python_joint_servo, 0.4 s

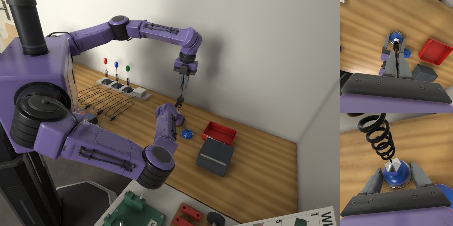R joints 66 28 91 95 26 45 29, 580 50 19, 55 53 -64, 69 -72 0, 71. L joints 108 14 79 66 -35 -111 -42, 581 51 215, 0 0 -100, 78 -62 0, 10. Torso joints 666. Base. Camera 194 -675 627, 35 74 -57, 93 -35 11
right.servo_j([1.149, 0.487, 1.593, 1.650, 0.453, 0.781, 0.502])
right.gripper.move(0.071)
left.servo_j([1.890, 0.246, 1.372, 1.150, -0.611, -1.946, -0.735])
left.gripper.move(0.010)
torso.move(0.666)
base.move(0.000, 0.000, 0.000)

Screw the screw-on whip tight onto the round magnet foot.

right.servo_j([1.149, 0.486, 1.593, 1.649, 0.456, 0.781, 0.501])
right.gripper.move(0.061)
left.servo_j([1.733, 0.259, 1.624, 1.147, -0.726, -2.134, -1.768])
left.gripper.move(0.000)
